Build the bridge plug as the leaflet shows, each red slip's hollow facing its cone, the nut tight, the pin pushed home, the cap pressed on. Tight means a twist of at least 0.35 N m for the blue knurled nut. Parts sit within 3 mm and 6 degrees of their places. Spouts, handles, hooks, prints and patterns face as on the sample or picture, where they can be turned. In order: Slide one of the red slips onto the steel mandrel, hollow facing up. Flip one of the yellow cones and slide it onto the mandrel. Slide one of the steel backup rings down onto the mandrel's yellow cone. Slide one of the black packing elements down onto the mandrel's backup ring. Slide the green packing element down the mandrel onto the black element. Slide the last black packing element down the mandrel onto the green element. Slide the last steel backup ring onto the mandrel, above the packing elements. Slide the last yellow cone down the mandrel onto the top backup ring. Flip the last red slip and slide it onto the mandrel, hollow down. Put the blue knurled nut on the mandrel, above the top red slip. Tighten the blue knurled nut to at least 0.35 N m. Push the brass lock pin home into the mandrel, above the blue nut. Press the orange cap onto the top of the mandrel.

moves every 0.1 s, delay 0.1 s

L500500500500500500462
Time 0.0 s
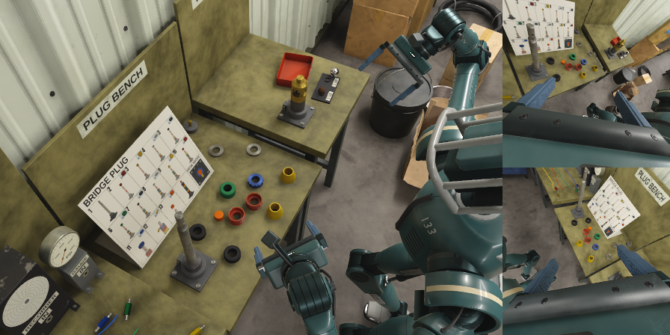C554 R585703461430567473437460567110e665719509 L521711357486562577589474537110e554734275

L499503502499500499500
L498508506499499498500
L496517513497497496500
L493527520495496495500
L490535527494495494500
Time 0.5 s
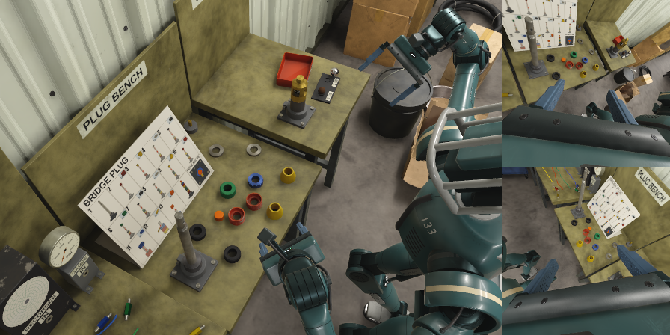C554 R585703461430567474437460567110e666719509 L519717362487566574587471541072e552735277

L488540531494495494500
L487543533494495494500
L487543532495495496500
L487543532495495498500
L488543532496495500500
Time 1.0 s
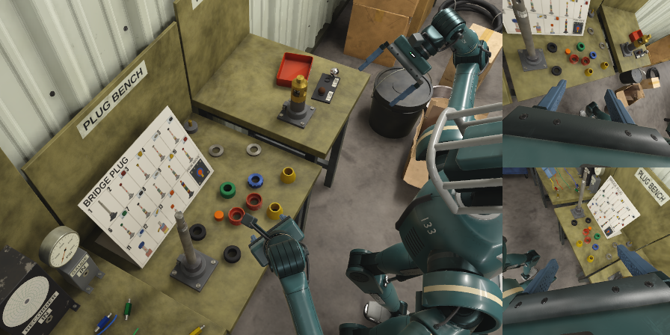C554 R585703461430567474437460567110e666719509 L512739379487574566580468552072e545741287

L487542533498496503500
L487543533499497505500
L487542532499497507500
L487542532500498508500
L487542532501498508500
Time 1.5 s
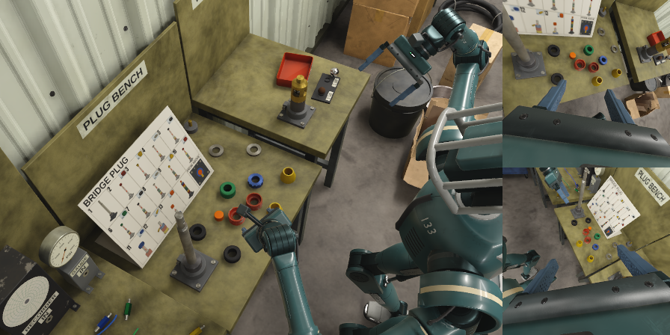C554 R585703461430567474437460567110e666719509 L505762396477575562579477557072e542749297

L487543533502499509500
L487542533503500510500
L487541533504500511500
L487541533505500512500
L488542533506501513500
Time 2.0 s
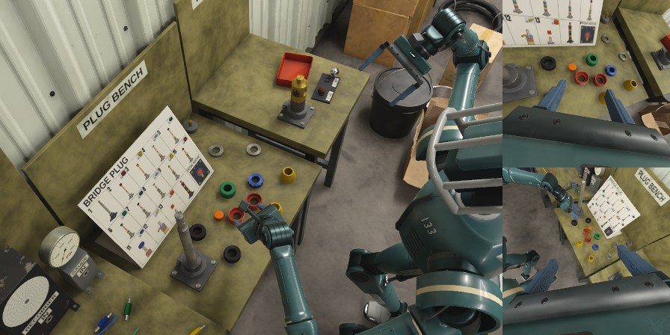C554 R585703461430567474437460567110e666719509 L499784414463566566582489557072e541762308

L488542532506502513500
L488542532506502512500e508527523
L488539529505501510500e508523524
L489536524504501507500
L490528517502500504500
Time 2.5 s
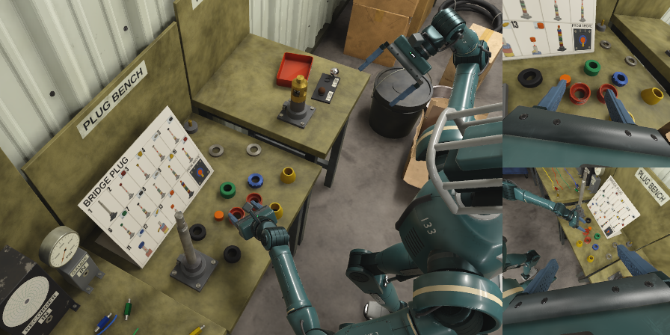C554 R585703461430567474437460567110e666719509 L493806430455552572584499554072e545775320

L493518509
L496509504
L497505502
hold
hold
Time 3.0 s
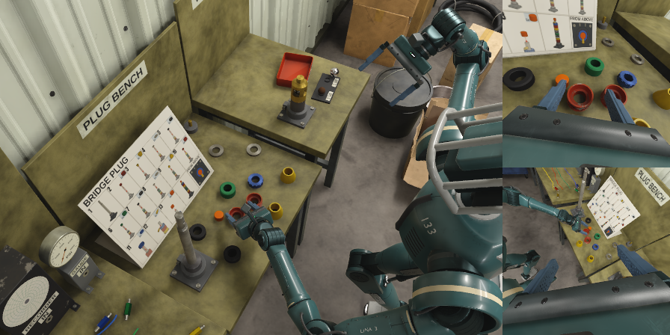C554 R585703461430567474437460567110e666719509 L491811432454551572584500554072e547778325

hold
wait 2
L497504499
L495509499501501501500
L494513502
L495515504500500500500
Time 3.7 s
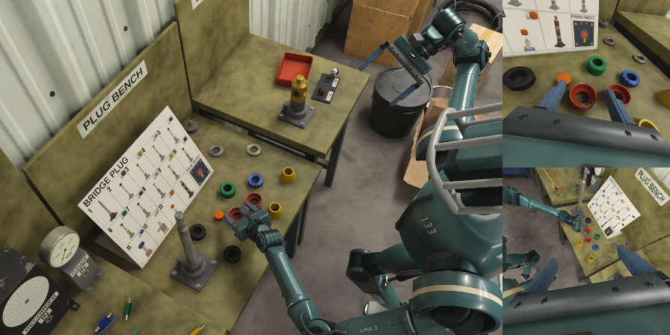C554 R585703461430567474437460567110e666719509 L489814432454550573585500553072e547778325

L496514505
L497512504
L499507503
hold
hold
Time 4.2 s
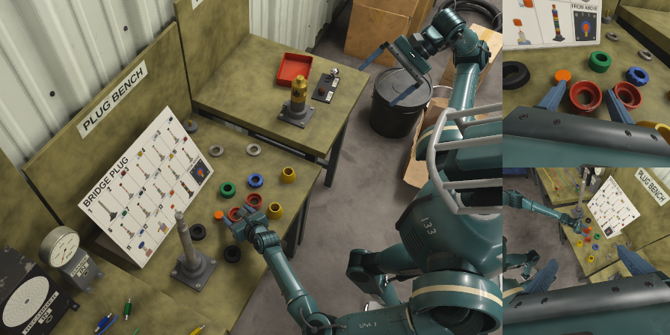C554 R585703461430567474437460567110e666719509 L488819434454551573584500554072e547779329

L500500500500500500478
hold
hold
hold
hold
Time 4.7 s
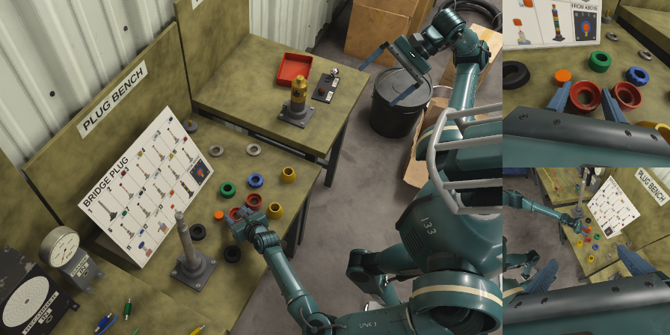C554 R585703461430567473437460567110e666719509 L488819434454551573584500554054e548779329

hold
L500499500500500500494
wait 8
L500493500
L500485500
L499473499
L499464496e490484490
L498458487498500500500
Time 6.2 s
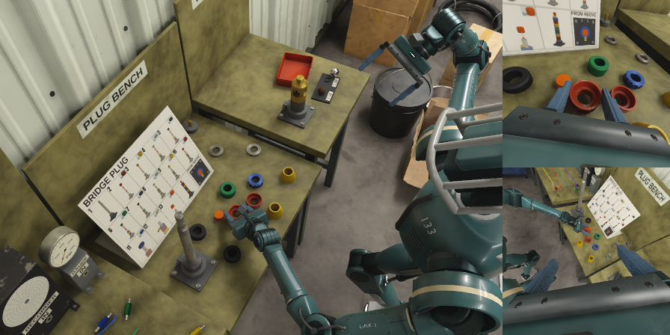C554 R585703461430567473437460567110e666719509 L488812434454551573584500554054e545775326

L496457478496500500500
L493457471495499501500
L492456468495499501500
L491456466496497501500
L491457466497496500500
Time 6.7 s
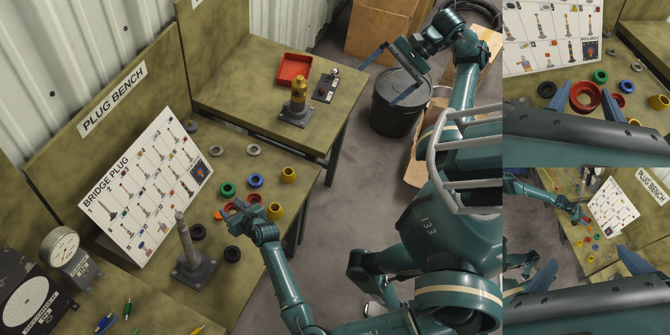C554 R585703461430567473437460567110e666719509 L485789421452555568584505555054e540763314

L490457466498495500500e497474476
L489456466499494501500
L489456466500493501500
L489456466500492501500
L489456467501492501500
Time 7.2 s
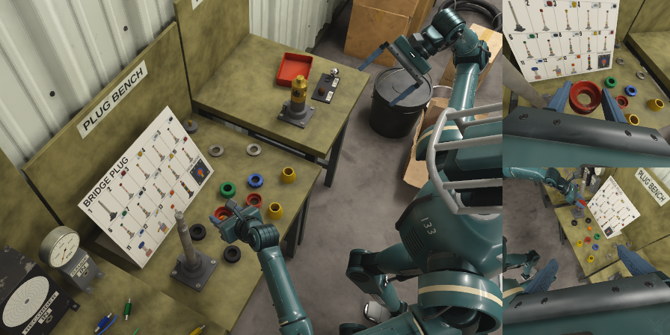C554 R585703461430567473437460567110e666719509 L480766403445556562577507563054e540751302

L489456467503491500500
L489456467504490500500
L489456467504489501500
L490460469504489500500
L491465473504490500500
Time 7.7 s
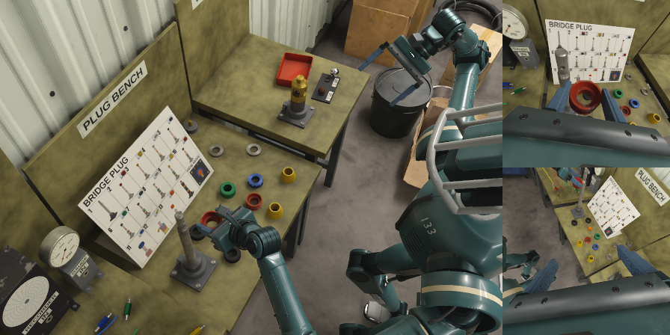C554 R585703461430567473437460567110e666719509 L474744386434553554565503576054e542743294

L493475481503493500500e503489492
L496485489502496501500e502492495
L498493495501498500500
L500496498501499500500
hold
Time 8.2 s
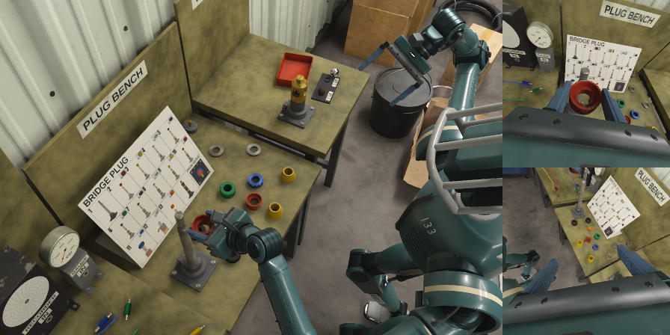C554 R585703461430567474437460567110e665719509 L472734379430551550558500582054e542739292

L500499500
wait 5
L501500500
hold
hold
hold
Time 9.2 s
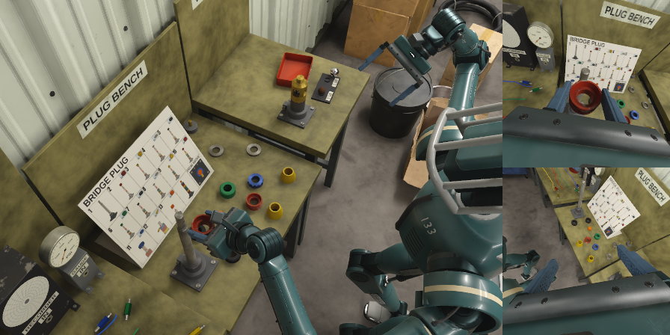C554 R585703461430567473437460567110e665719509 L472734379430551550558500582054e543739292

L497495502500500501500
L492491505
L482488512501500502500
L473489518
L469493520
L471498518
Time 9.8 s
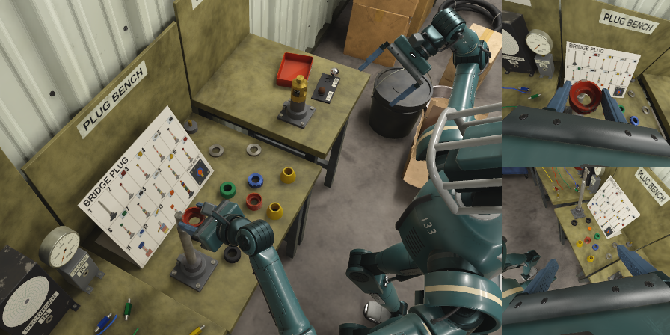C554 R585703461430567474437460567110e666719509 L463730384429549550558500582054e538737303

L480508512
L489516506
L496523502
L500525500
L501526500
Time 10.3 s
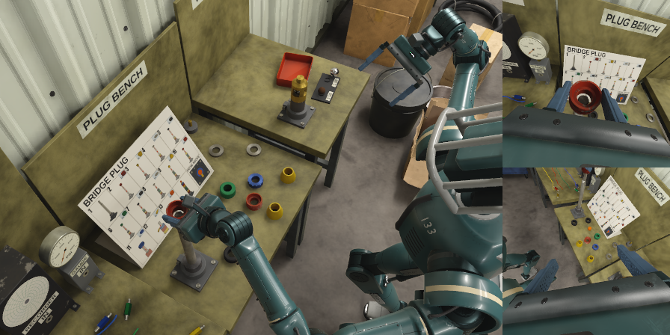C554 R585703461430567474437460567110e665719509 L456737389429549550558500582054e537740307

L500527500
L501530501
L501532500
L501536500
L500540500
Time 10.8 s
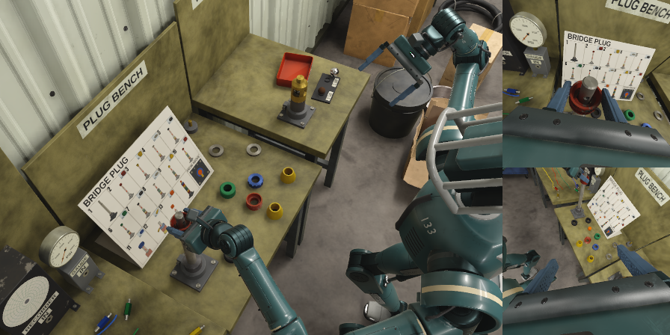C554 R585703461430567473437460567110e665719509 L456753389428549550557500582054e539749304

L500541500
L501541500e505517497
L501542500e505516498
L501542501
L501541501
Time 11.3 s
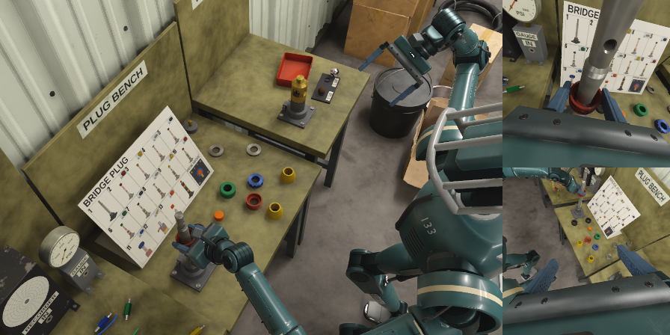C554 R585703461430567473437460567110e665719509 L456776389428549550557500582054e542759303

L501541501
L501540501
L501536501
L501527501
L501519501501501500500
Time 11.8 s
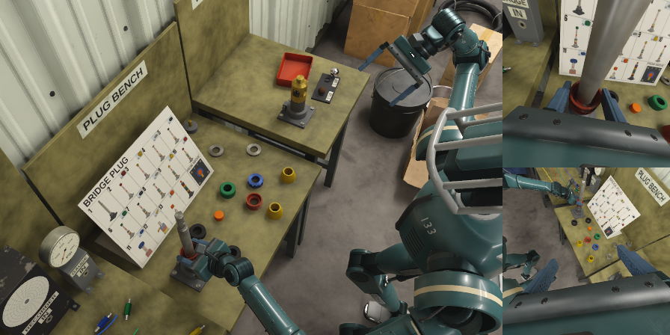C554 R585703461430567474437460567110e665719509 L456796389428549549557501582054e545768305

L501512501
L501510501
hold
L501500501500500500500
hold
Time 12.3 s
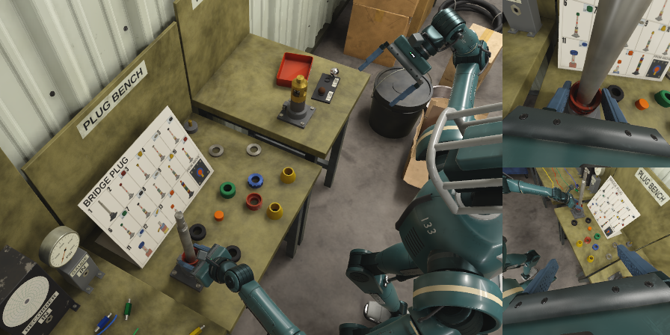C554 R585703461430567474437460567110e665719509 L456802389428548550558500582054e545770306

hold
L501501501500500500514
hold
hold
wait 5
L499500500
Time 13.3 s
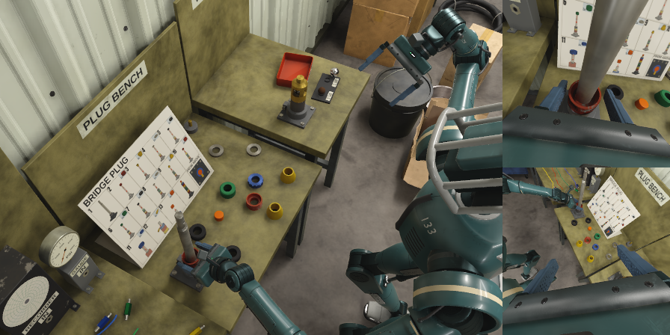C554 R585703461430567473437460567110e665719509 L456802389428548550558500582068e545770306

hold
hold
hold
R498506501499500499462 L503499497
R495513503498501498500 L507498494
R490525507497502496500 L515498489e506499482
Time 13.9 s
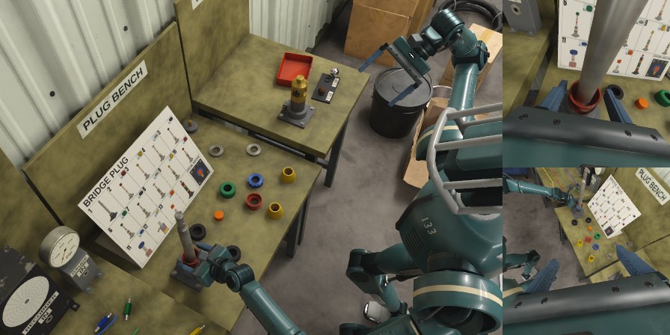C554 R584706462431567473437462567097e664721510 L457801388428548550558500582068e546770304

R485536510496503494500 L521497485
R481545511495504492500e454550513 L524497483
R478549510495505491500e453556508 L523498484
R477551510495506490500e464548500 L517498488
R477551509496507490500e482539497 L510498493
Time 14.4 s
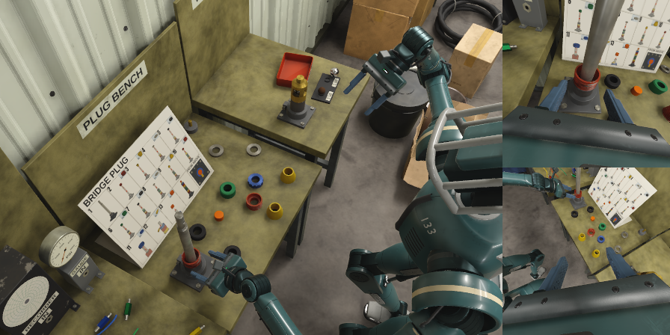C554 R574728468439574471438478575072e643746515 L468800380428548550557500582068e552771292

R476551507496508490500 L505499497
R474550505497509490500
R473549504498511490500
R472549503498512490500
R472549502499513490500
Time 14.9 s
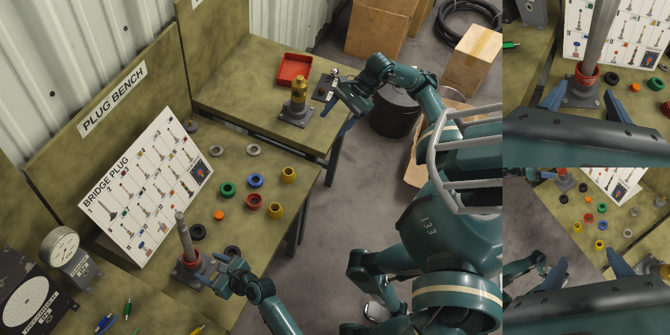C554 R560755470449582477450493586072e640754514 L469800379428548550558500582068e552771291

R472549502499514490500
R473549502500514491500
R474550503500514491500
R475551504501515491500
R477551505502515492500
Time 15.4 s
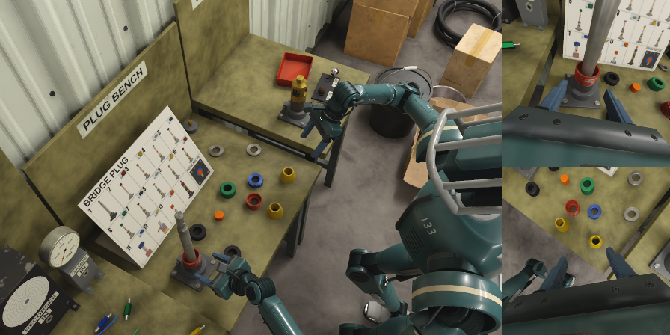C554 R546781472459591487472501596072e628765509 L469800379428548550557500582068e552771291

R479551504503515494500
R481550504502513495500
R484546503501509496500
R488541502501506497500
R493529501
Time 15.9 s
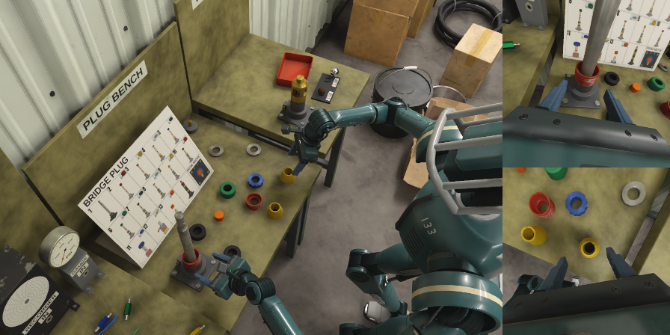C554 R536806473467594497492500600072e621775503 L469800379428548550558500582068e552771291

R496517500
R498508501
R499504500
hold
hold
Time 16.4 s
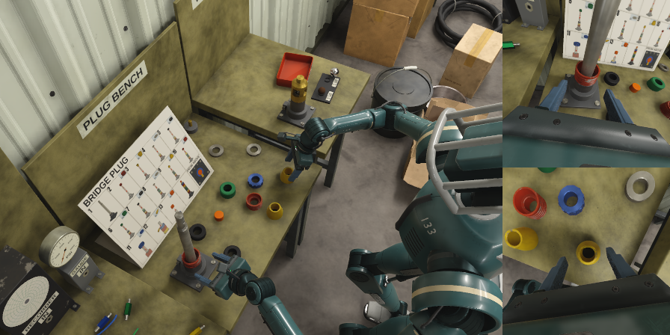C554 R535811473467594498493500600072e621776502 L469800379428548550558500582068e552771291

R500500500
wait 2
R500504501500501500493
R500508502
R500512501
R499514501
R499515501
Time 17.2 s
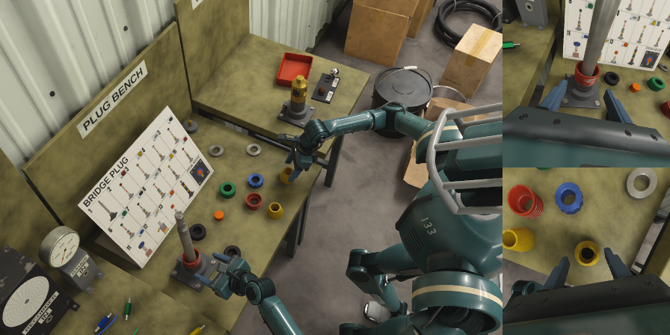C554 R535815474467594498494500600065e622778502 L469800379428548550558500582068e552771291

R499515500
R499513500
R499510500
R499506500
R500502500
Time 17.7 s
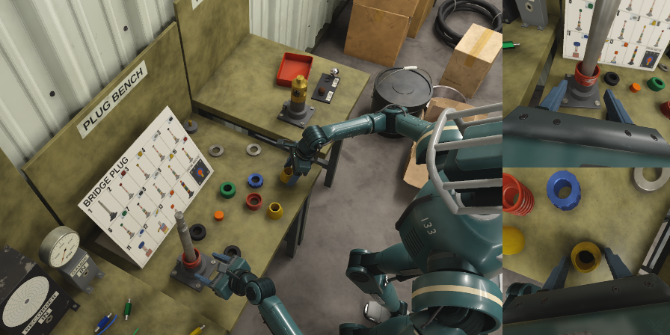C554 R534821474467594498494500600065e623779501 L469800379428548550558500582068e552771291

hold
R500500500501500500485
R500500500
hold
hold
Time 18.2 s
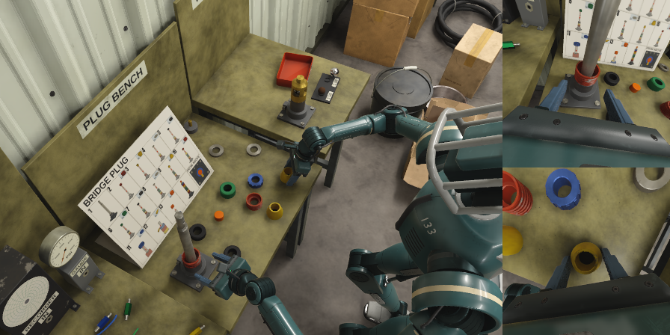C554 R534822474467594499494499600054e623779500 L469800379428548550558500582068e552771291

hold
R500499500500500500493
R500499500500500500504
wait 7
R500498500
hold
hold
R500493500 L504497501501500498503
R500486500 L509494502503500496500
R499476500499500501500 L516487505507500494500
R499468499498500502500e496494502 L524482507510500491500
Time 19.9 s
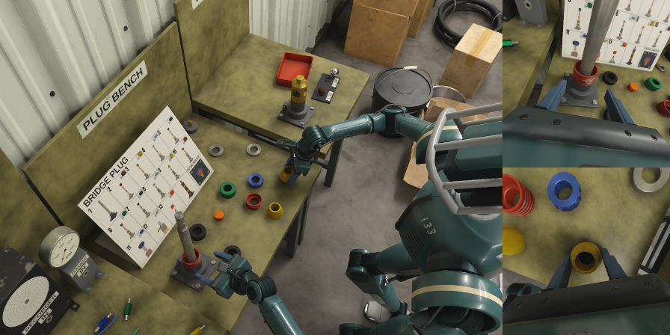C554 R534818474467594498494500600054e622778501 L471798380430550552557496582071e553770290

R496468497497499505500 L529477510512500489500
R494473493495497508500 L531475511514500487500
R492479491492496512500 L531474513514500487500
R490480489490496514500 L530473514514500487500
R490481489490496515500 L528472515514500487500e500496496
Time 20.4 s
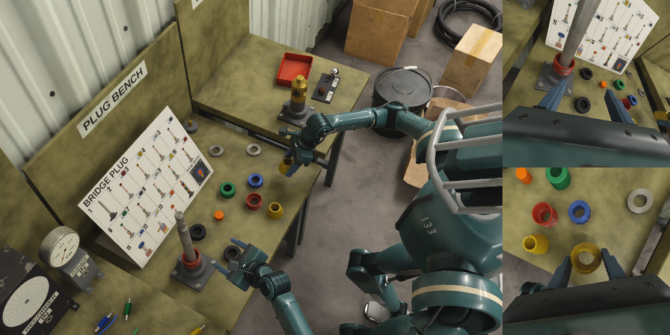C554 R532804471455588488489508599054e625776503 L487786386440550563553465577071e555769286

R490481488490495515500 L525472516514500487500e498496499
R491481487490495516500 L521470519514500487500e495497505
R491480487490496516500 L518470521514500486500
R491478486490496515500 L512469523514500487500
R492477484490496515500 L508468525514500487500
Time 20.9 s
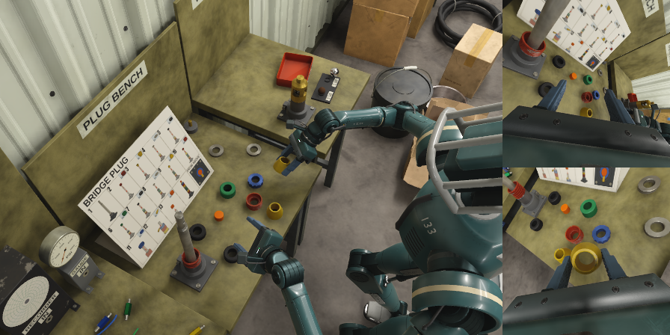C554 R526795465434569470477520595054e632778503 L498770395451545575540435565071e552768289

R493475482490496515500 L508470525514500487500
R494474482489496515500 L510472524514500487500
R494472482489496516500 L512474521514500487500
R494471481489496516500 L514474520514501487500
R495470479490497515500 L517476519514501487500e496505514
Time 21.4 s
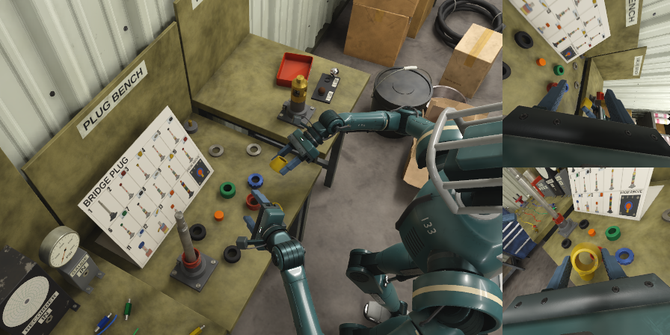C554 R523781456421541454463529588054e635783499 L503755408461535585522414545071e548770299

R495468478490497515500 L518477518514500487500e497506514
R495468478489497515500 L518477517514500487500e499508515
R495466479489497516500 L519478516514500487500e500510516
R494465479489497516500 L519480515513500488500
R494463479489497516500 L517483512511500489500
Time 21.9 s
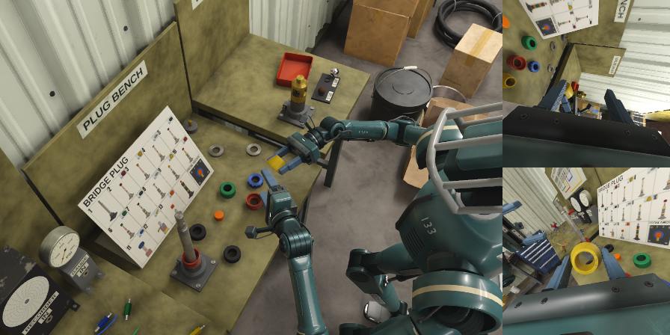C554 R520765445417509445450533580054e631791492 L513744417468521592500402522071e547774307

R493461479490497515500 L512488508508500493500
R492461480490498515500 L506493505505500496500
R492463481490498514500 L503497503
R492467484491499512500 L501499501501500499500
R494475489494499509500
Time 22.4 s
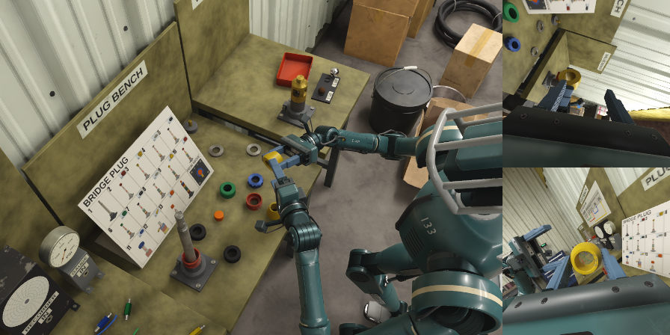C554 R516746435422477442438532572054e620797482 L517739421469514594490401511071e548777311

R497485494496499505500 L501500500
R499493497498500502500
R499496499499500501500
R500498499500500501500
R500499500
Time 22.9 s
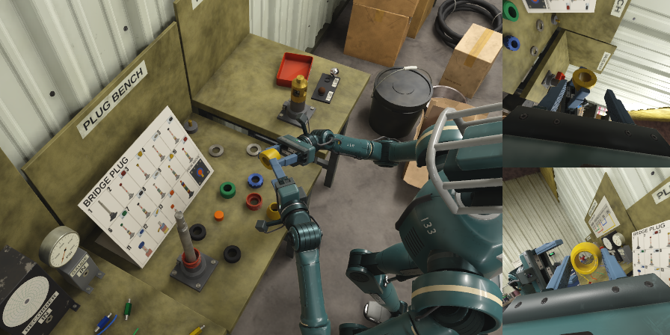C554 R514740432424469443435531570054e617798479 L517739421470514594490401511071e548777311

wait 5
R500500500
hold
hold
hold
L498501504
L495503509500499500500
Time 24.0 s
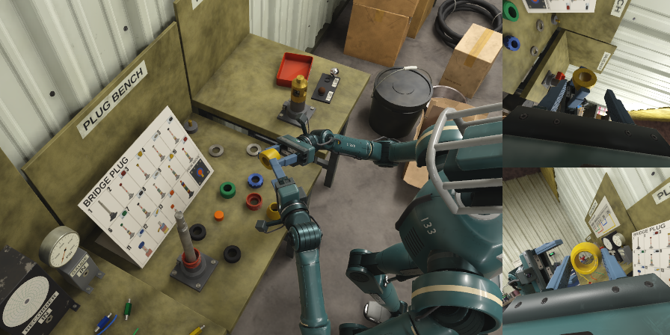C554 R514740432424469443435531570054e617798479 L517739421470514594490401511071e548777311

L492504514
L492504517500499500500
L492504518
L494503518500499500500
L495502515
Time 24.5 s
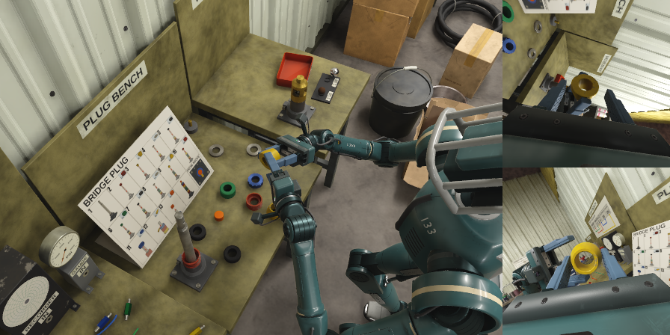C554 R514740432424469443435531570054e617798479 L513741429468514594489401511071e547777319

L497501512
L497501506
L499500502
hold
L501500500500500500478
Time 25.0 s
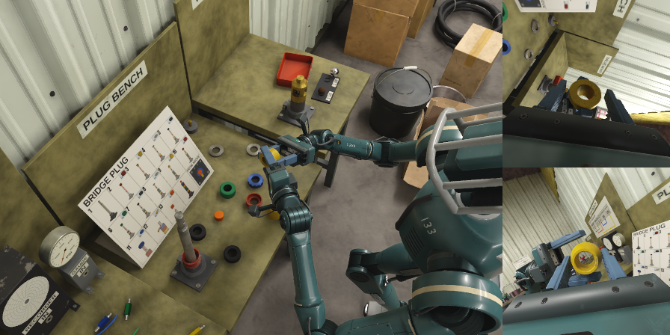C554 R514740432424469443435531570054e617798479 L512742433468514594489401511071e546777323

hold
L500500500
hold
hold
hold
L500499499500500500494
